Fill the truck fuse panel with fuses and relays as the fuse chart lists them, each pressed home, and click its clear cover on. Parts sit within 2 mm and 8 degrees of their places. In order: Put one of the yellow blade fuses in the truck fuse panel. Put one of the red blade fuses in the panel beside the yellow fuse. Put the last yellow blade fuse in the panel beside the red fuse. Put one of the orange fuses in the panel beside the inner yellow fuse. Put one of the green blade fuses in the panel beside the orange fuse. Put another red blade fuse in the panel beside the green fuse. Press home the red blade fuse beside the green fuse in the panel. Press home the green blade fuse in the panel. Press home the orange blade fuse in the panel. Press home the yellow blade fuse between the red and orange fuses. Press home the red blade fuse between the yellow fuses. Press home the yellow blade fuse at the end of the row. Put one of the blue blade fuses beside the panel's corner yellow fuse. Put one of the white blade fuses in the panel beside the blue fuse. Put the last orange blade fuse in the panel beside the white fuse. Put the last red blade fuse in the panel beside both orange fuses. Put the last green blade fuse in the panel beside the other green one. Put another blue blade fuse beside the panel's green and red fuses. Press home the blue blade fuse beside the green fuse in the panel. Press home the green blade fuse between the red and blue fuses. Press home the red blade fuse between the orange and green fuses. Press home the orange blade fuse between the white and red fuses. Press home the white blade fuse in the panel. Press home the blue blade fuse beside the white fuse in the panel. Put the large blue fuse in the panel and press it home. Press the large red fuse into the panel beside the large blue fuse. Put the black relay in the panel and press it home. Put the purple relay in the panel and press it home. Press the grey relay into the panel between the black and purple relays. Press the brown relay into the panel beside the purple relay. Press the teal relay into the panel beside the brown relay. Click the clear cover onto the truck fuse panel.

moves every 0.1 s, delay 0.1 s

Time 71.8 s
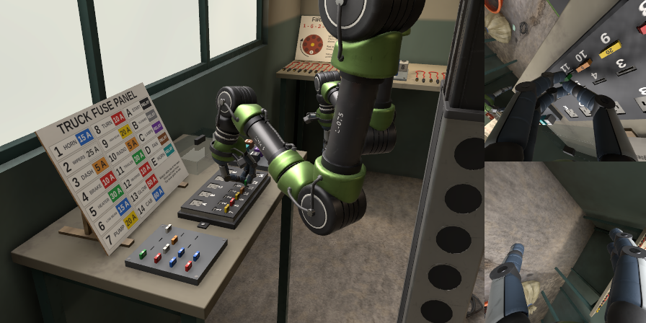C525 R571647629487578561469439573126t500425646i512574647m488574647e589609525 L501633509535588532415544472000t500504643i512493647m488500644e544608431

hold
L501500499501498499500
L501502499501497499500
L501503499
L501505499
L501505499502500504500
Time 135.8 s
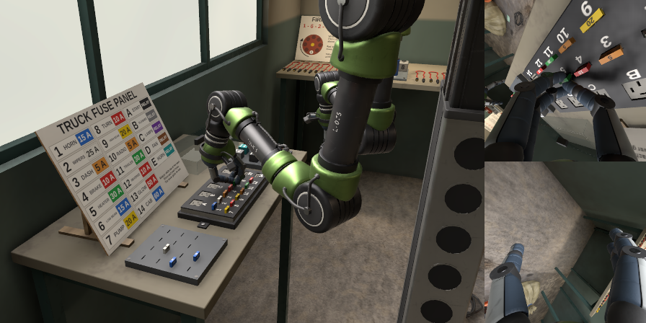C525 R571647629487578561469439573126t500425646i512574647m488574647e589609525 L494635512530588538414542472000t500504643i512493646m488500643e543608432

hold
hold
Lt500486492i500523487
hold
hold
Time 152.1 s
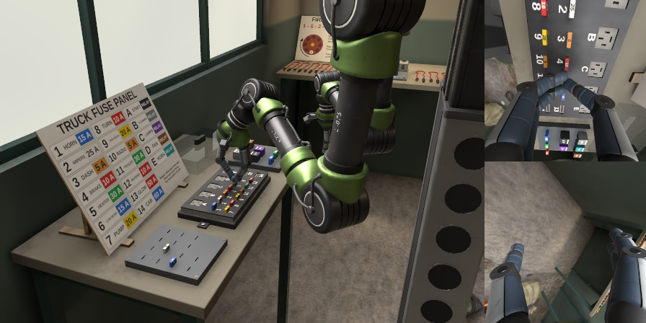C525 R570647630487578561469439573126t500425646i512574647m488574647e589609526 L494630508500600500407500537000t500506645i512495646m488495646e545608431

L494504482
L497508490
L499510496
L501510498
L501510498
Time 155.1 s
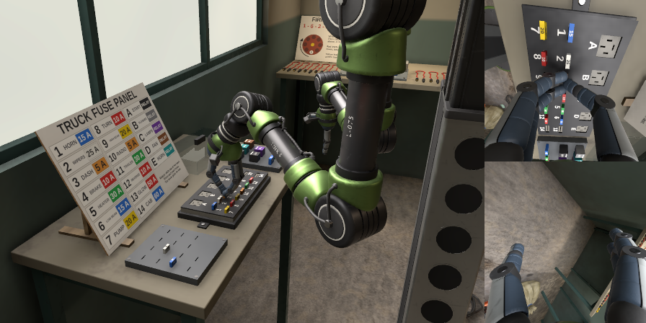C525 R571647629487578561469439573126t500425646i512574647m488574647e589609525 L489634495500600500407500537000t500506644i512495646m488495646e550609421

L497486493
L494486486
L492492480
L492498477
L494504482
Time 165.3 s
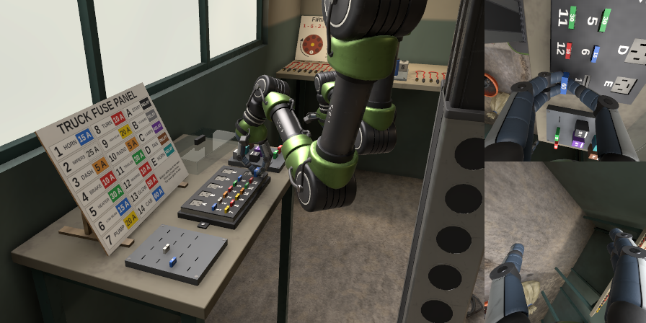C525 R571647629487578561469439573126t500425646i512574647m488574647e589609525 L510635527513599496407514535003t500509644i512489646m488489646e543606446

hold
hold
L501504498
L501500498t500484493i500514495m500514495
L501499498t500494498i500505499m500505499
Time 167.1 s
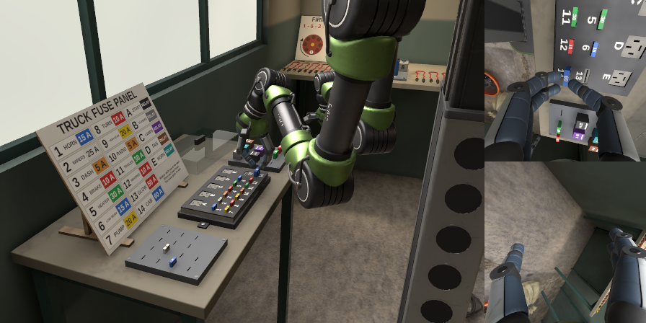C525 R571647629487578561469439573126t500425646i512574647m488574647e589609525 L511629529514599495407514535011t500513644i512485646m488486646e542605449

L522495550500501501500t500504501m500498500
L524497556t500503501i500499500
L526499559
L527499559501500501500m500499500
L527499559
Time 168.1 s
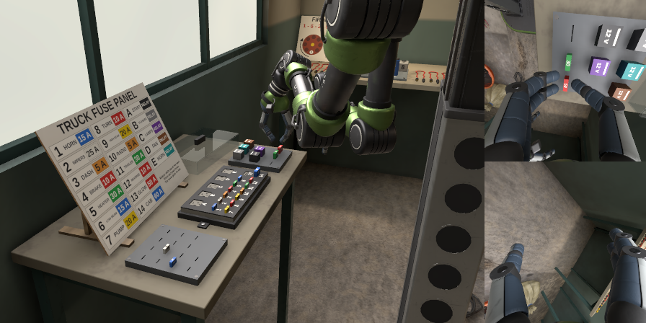C525 R571647630487578561469439573126t500425646i512574647m488574647e589609525 L529628573511599495407512536018t500518645i512483646m488483646e545585485

L503524505
L502520501
L501513499
hold
hold
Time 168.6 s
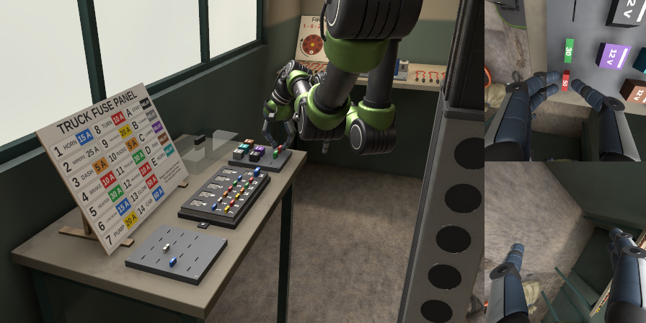C525 R571647629487578561469439573126t500425646i512574647m488574647e589609525 L531636577511599496407511536018t500518645i512483646m488483646e546583487

hold
hold
Lt500496500i500504500m500503500
Lm500504500
Lt500496500i500504500
Lt500496500i500505500m500504500
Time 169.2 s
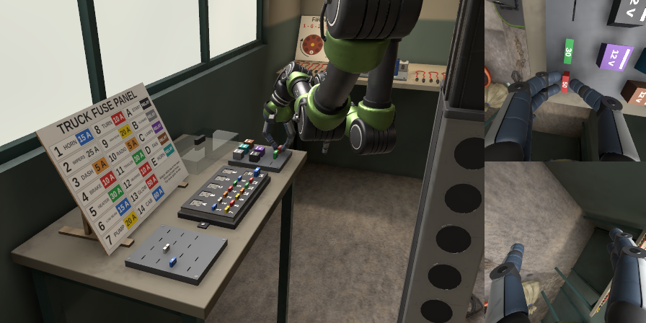C525 R571647630487578561469439573126t500425646i512574647m488574647e589609525 L531637577511599496407511536012t500515645i512486646m488486646e546584487

Lt500496500m500504500
Lt500495500i500505500m500504500
Lt500499500i500501500m500499500
Lt500491496i500507497m500506498
Lt500483491i500514493m500513494
Lt500478487i500518491m500519491
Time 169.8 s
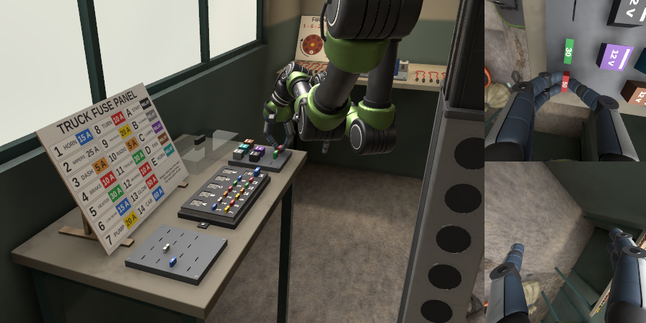C525 R571647629487578561469439573126t500425646i512574647m488574647e589609525 L531637577511599496407511536006t500511646i512489647m488488647e546584487

hold
Li500519491
hold
hold
L500497499
L500495499
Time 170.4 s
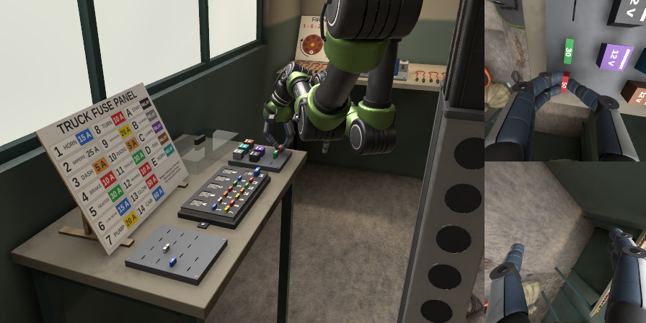C525 R571647630487578561469439573126t500425646i512574647m488574647e589609525 L531637577511599496407511536003t500509644i512490646m488489646e546584487

L500492499
L501490499
L501487499
L500483498
L500478497
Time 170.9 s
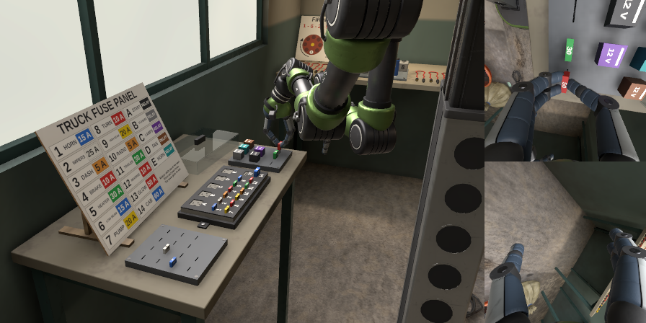C525 R571647630487578561469439573126t500425646i512574647m488574647e589609525 L531633577511599496407511536003t500509644i512490646m488489646e546583487

L498474494
L492477486
L486484475
L478492462
L472497452
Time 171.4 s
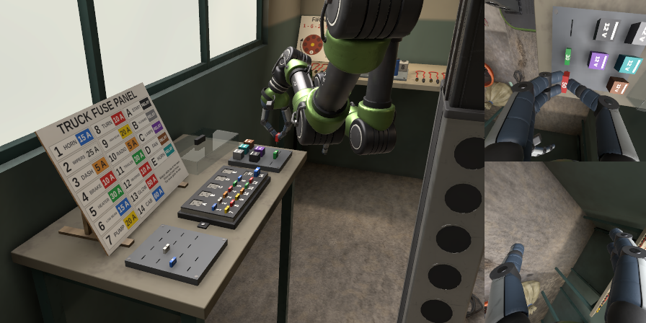C525 R571647630487578561469439573126t500425646i512574647m488574647e589609525 L528625572511599497407511536003t500509644i512490646m488489646e545585485

L468499446499500499500
L466499444
L466499444
L467500444
L468500446
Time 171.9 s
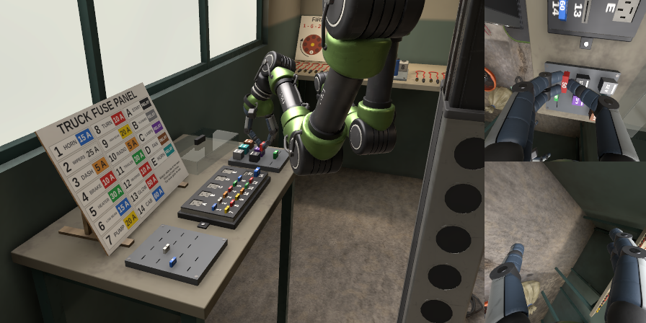C525 R571647629487578561469439573126t500425646i512574647m488574647e589609525 L514624550512599496407512536003t500509644i512490646m488489646e541597468

L471501449499500499500t500480490m500519491
L476506458
L482511468
L489515481
L495515491
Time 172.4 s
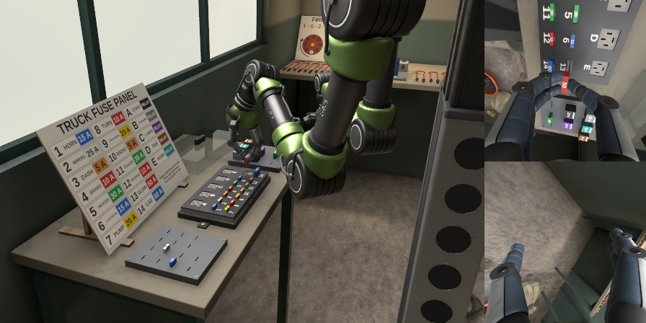C525 R571647629487578561469439573126t500425646i512574647m488574647e589609525 L503627532513599496408513536003t500510644i512490646m488489646e539603454

L499511496
hold
hold
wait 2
L500501499500498500500
L500502500500497499500
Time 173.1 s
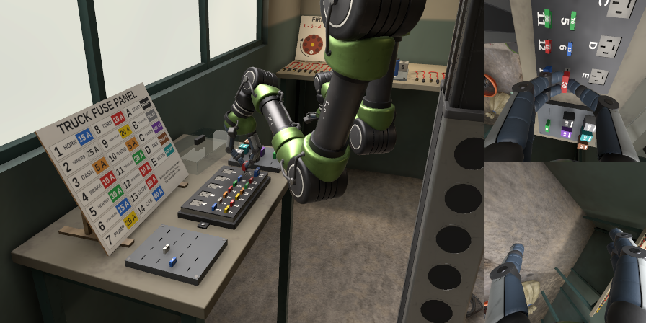C525 R571647630487578561469439573126t500425646i512574647m488574647e589609525 L502630530513599495408513536003t500510644i512490646m488489646e539604451

L500503500500497499500
L501504499
L501507499
L501509498
L501511499
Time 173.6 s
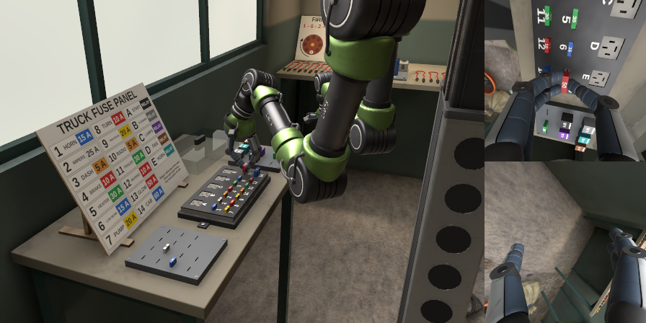C525 R571647630487578561469439573126t500425646i512574647m488574647e589609525 L502632531514599496407514533003t500510644i512490646m488489646e539604451

L501513499
L501513499
L501513498
L501511498
Lt500479489i500518492m500517493
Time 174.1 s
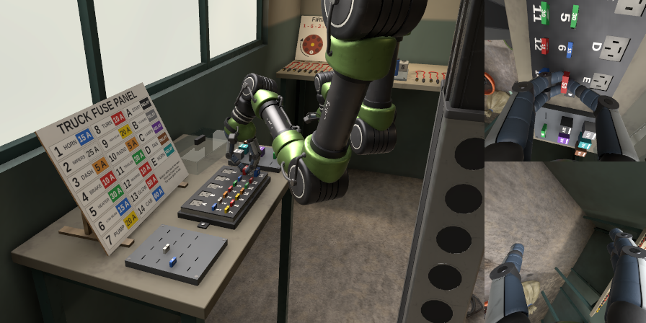C525 R571647629487578561469439573126t500425646i512574647m488574647e589609525 L502635531513599496407514533003t500509644i512490646m488489646e539604450

hold
hold
L501504499
L500500499t500484492i500514494m500514494
L500499499t500495498i500505499m500505499
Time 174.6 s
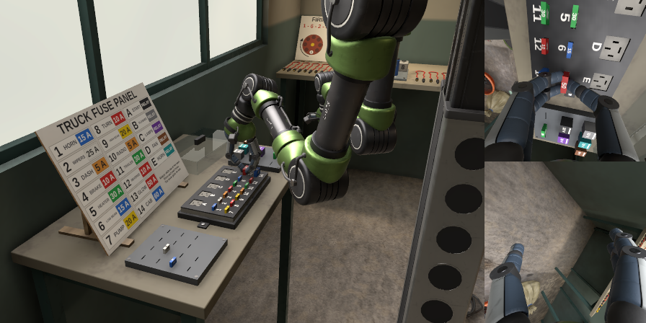C525 R571647629487578561469439573126t500425646i512574647m488574647e589609525 L502635531514599496407514533003t500509644i512490646m488489646e539604450

Lt500501500i500499500m500499500
Lt500502500i500498500m500498500
Lt500502500
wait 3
L501498499
L501494499
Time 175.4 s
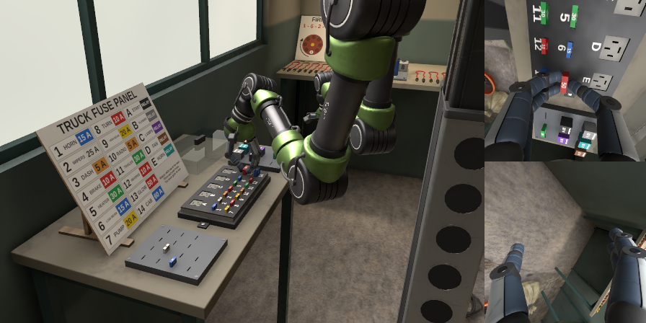C525 R571647630487578561469439573126t500425646i512574647m488574647e589609525 L502635531514599496407514533009t500512644i512487646m488486646e539604450

L501488500t500503500i500496500m500497500
L502480504t500512501i500488500m500489500
L504477511t500513501i500488500
L507481526501501502500t500510501m500492500
L511488540502502504500
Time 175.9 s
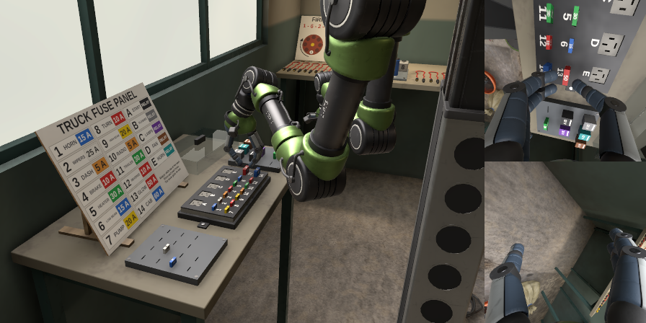C525 R571647629487578561469439573126t500425646i512574647m488574647e589609525 L503629532514599496407514533026t500522645i512478646m488478646e539603453

L515494551502502506500
L516498555502502506500t500501500
L515502551502502506500
L512506543502502505500
L508514528
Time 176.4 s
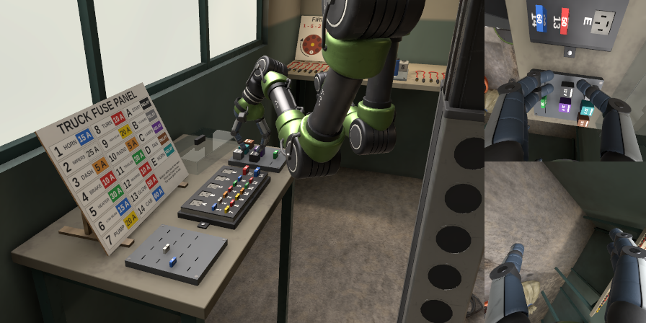C525 R571647630487578561469439573126t500425646i512574647m488574647e589609525 L508627553506600497407507535035t500526645i512474646m488475646e539597468

L505521515
L502523505
L501520501
L500513499
hold
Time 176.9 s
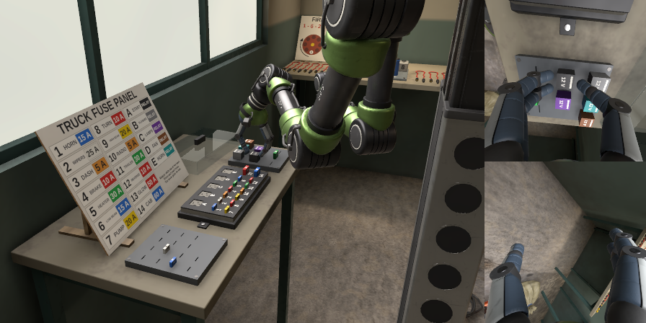C525 R571647629487578561469439573126t500425646i512574647m488574647e589609525 L510635560504600498407504537035t500526645i512474646m488475646e540594472

hold
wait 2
L501499498
Lt500496500i500504500m500503500
Lt500495500i500505500m500504500
L501499499
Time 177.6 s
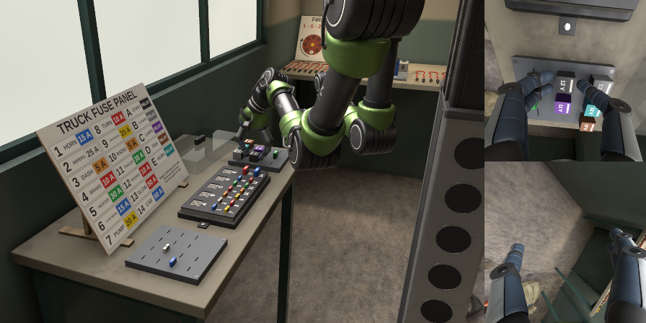C525 R571647630487578561469439573126t500425646i512574647m488574647e589609525 L510636560504600498407504536033t500526645i512475646m488475646e540595471

Lt500495500i500505500m500504500
Lt500495500i500505500m500504500
Lt500501500i500499500m500501500
Lt500491497i500507498m500506499
Lt500482493i500514495m500513496
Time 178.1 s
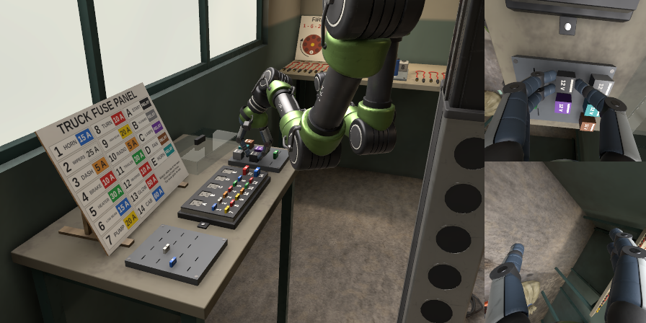C525 R571647629487578561469439573126t500425646i512574647m488574647e589609525 L510636560504600498407504536026t500522646i512479647m488479647e540595471

Lt500475488i500519492m500518493
Lt500477489i500519492
Li500520493m500519493
Li500521492
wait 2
L500497499
L500495499
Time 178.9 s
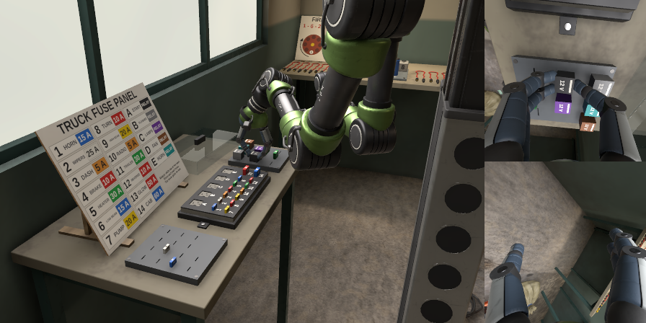C525 R571647630487578561469439573126t500425646i512574647m488574647e589609525 L510636560504600498407504536022t500519644i512480646m488480646e540595471

L501492499
L501490499
L501486499
L500482498
L499477497
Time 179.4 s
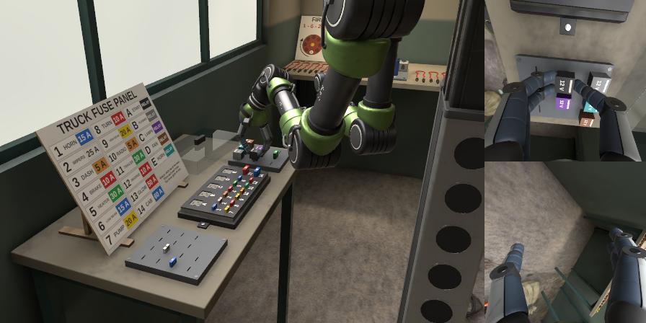C525 R571647630487578561469439573126t500425646i512574647m488574647e589609525 L510633560504600498407504536022t500519644i512480646m488480646e540595472

L497473493
L492477483
L486485471
L479493457
L473497447500500499500t500479491m500520492
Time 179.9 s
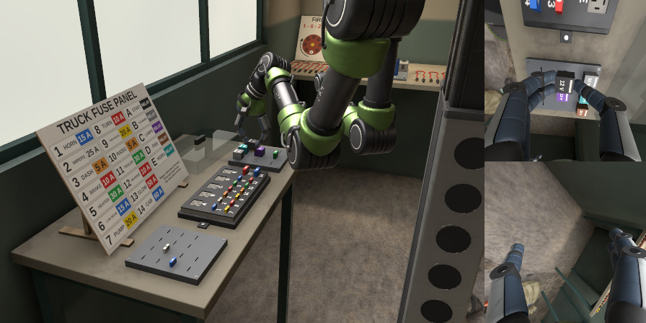C525 R571647630487578561469439573126t500425646i512574647m488574647e589609525 L507624556504600499407504536022t500519644i512480646m488480646e539595470

L469499441
L468499439499500499500
L468500439
L468499439499500499500
L468500439
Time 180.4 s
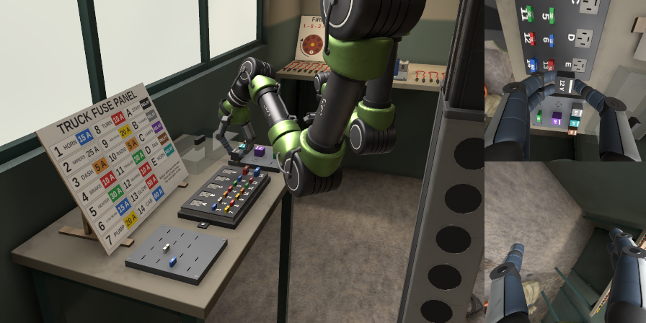C525 R571647629487578561469439573126t500425646i512574647m488574647e589609525 L495624532505600499407505536022t500519644i512480646m488480646e537603453

L468500439
L469500439499500499500
L469499439
L469499441
L471501444499500500500
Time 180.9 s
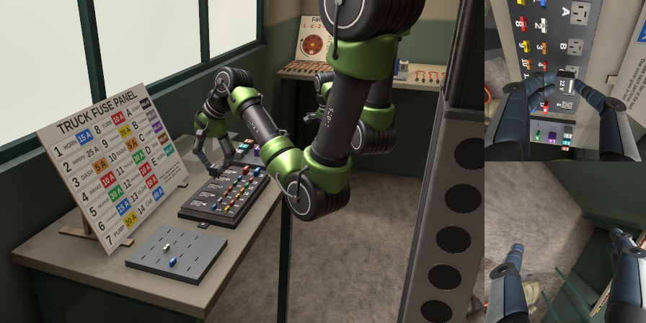C525 R571647629487578561469439573126t500425646i512574647m488574647e589609525 L481624506507600498407507536022t500519644i512480646m488480646e538607439

L476505453
L482510464
L490515478
L495516490500500500500
L499512496
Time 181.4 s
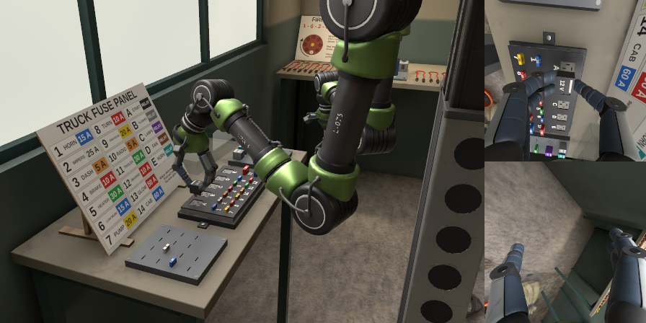C525 R571647629487578561469439573126t500425646i512574647m488574647e589609525 L471627488507600498407508536022t500519644i512480646m488480646e541608431

L500506499
hold
hold
hold
L500502499
L500504499499499500500
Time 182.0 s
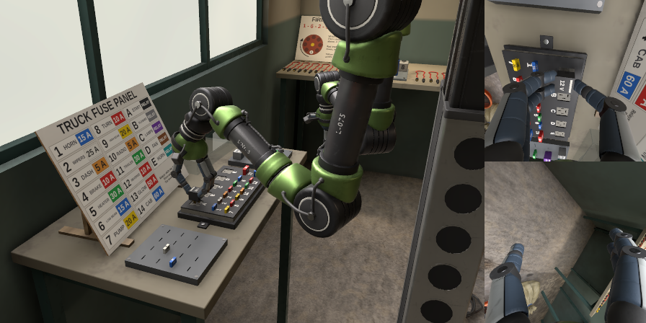C525 R571647629487578561469439573126t500425646i512574647m488574647e589609525 L471630487507600498407508536022t500519644i512480646m488480646e542608430

L500508499
L500510500
L501511499
L501513499
L501513499
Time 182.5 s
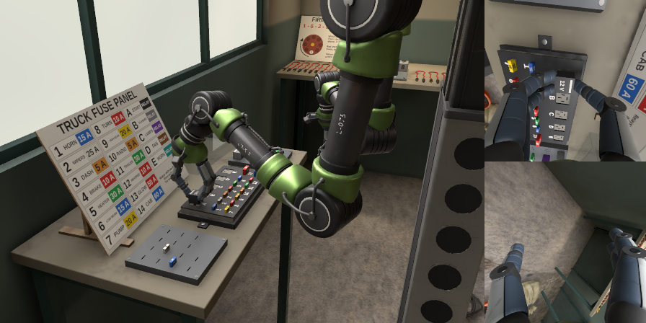C525 R571647629487578561469439573126t500425646i512574647m488574647e589609525 L470633488507600497407508535022t500519644i512480646m488480646e542608430

L501513499
L501511498
Lt500478490i500520493m500519493
hold
hold
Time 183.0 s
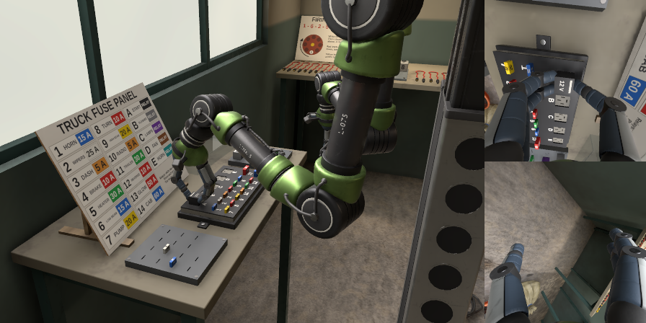C525 R571647629487578561469439573126t500425646i512574647m488574647e589609525 L470634488507600497407507535021t500518644i512479646m488479646e543608429

L501504499
L501500499t500484494i500516496m500515496
L501499499t500494498i500505499m500505499
Lt500501500i500499500m500499500
Lt500502500i500498500m500498500
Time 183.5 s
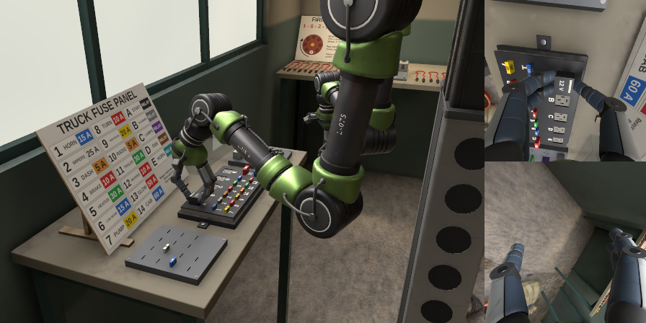C525 R571647629487578561469439573126t500425646i512574647m488574647e589609525 L470634488508600497407508535023t500519644i512478647m488478646e542608429

Lt500503500i500497500m500497500
hold
Lm500499500
Lt500502500
Lt500503501
Lt500504501
L500498499i500499500m500499500
L500492499
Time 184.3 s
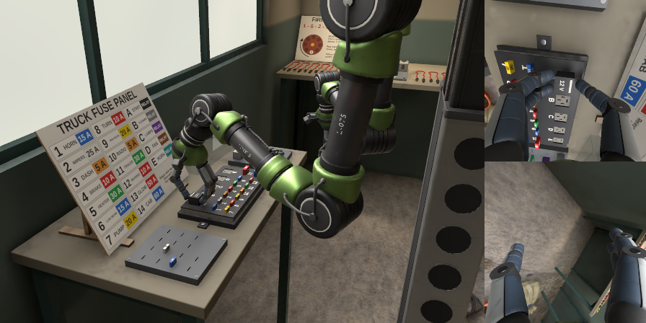C525 R571647629487578561469439573126t500425646i512574647m488574647e589609525 L470634488507600497407508535033t500525645i512475647m488475646e542608429

L501486500
L504479506
L509477514
L516482529
L523490541501500501500
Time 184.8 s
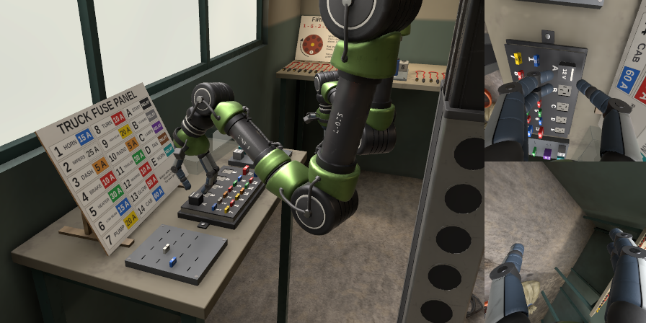C525 R571647629487578561469439573126t500425646i512574647m488574647e589609525 L472627491507600497407508535035t500526645i512474647m488474646e540608431

L529496552
L532498557
L533499560
L533499561
L533499561501501501500
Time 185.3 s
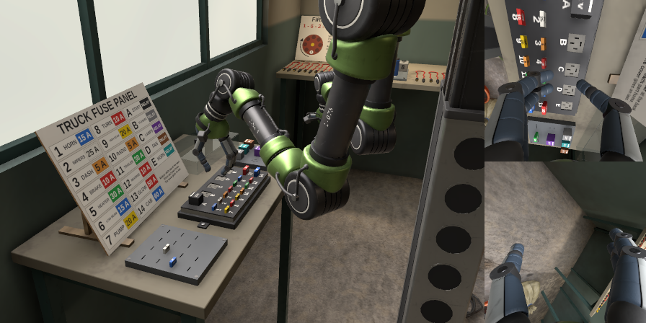C525 R571647629487578561469439573126t500425646i512574647m488574647e589609525 L484626514506600497407507535035t500526645i512474647m488474646e538606441

L533499561
L534499561
L534499561501500501500
L534499561
L534499561
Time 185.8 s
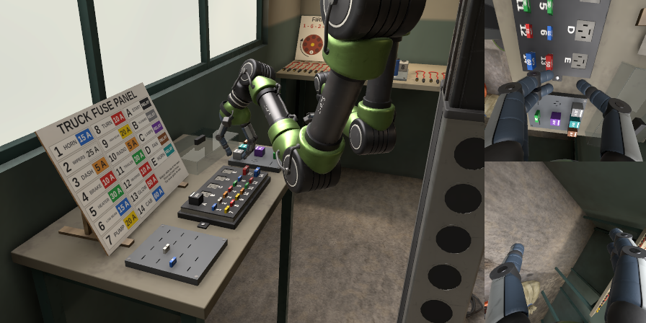C525 R571647630487578561469439573126t500425646i512574647m488574647e589609525 L498626540505600497407506536035t500526645i512474647m488474646e537601457

L533499560502500501500
L532499558
L528502551
L524505542
L516515527
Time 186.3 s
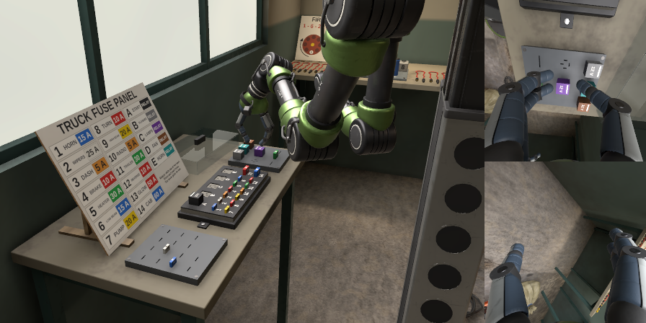C525 R571647630487578561469439573126t500425646i512574647m488574647e589609525 L511626565504600498407504536035t500526645i512474647m488474646e540592476

L509522515
L504525505
L502522501
L501514499
hold
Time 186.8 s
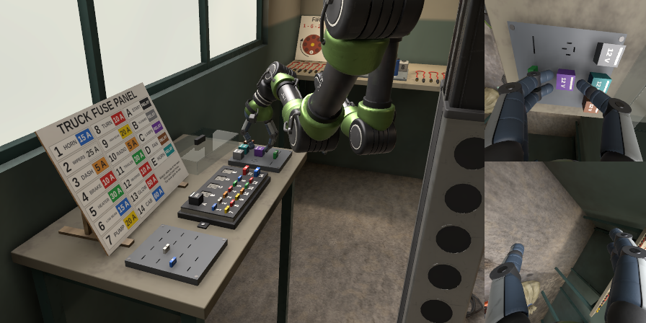C525 R571647629487578561469439573126t500425646i512574647m488574647e589609525 L514635571504600498407504536035t500526645i512474647m488474646e541588481

hold
hold
hold
Lt500497500i500505499m500504500
Lt500496500
Li500505500m500504500
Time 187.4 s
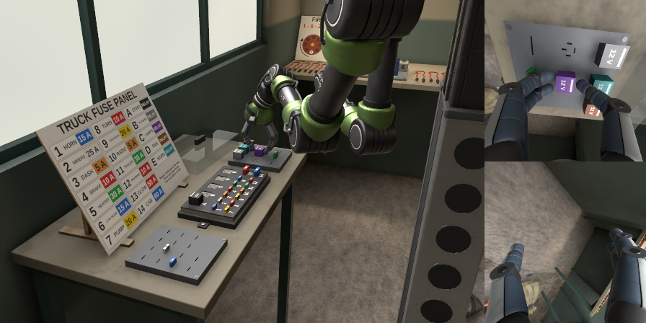C525 R571647629487578561469439573126t500425646i512574647m488574647e589609525 L514636571504600499407504536031t500525645i512476646m488476646e541589480

Lt500496500i500504500m500504500
Lt500496500i500504500m500504500
Lt500501500i500499500m500505500
Lt500493497i500506498m500506498
Lt500483493i500513495m500512495
Lt500476489i500519493m500517493
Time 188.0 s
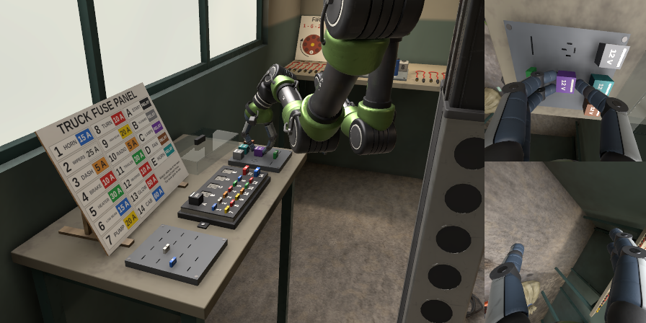C525 R571647630487578561469439573126t500425646i512574647m488574647e589609525 L514636571504600499407504536025t500522645i512480646m488480647e541589480

Lt500477490
hold
Lt500479491
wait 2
L501498499
L501495499
L501492499
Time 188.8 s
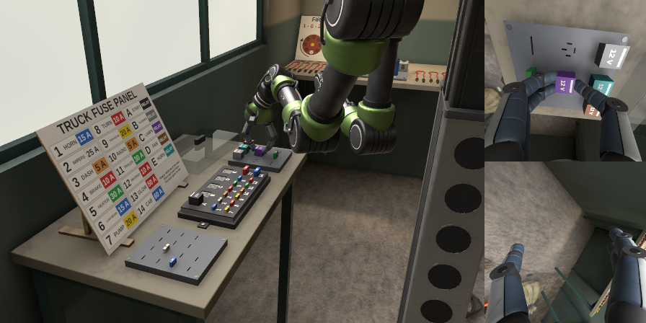C525 R571647630487578561469439573126t500425646i512574647m488574647e589609525 L514636571504600499407504536022t500520644i512481646m488481646e541589480

L500490499
L500487499
L500483499
L500477497
L498473494
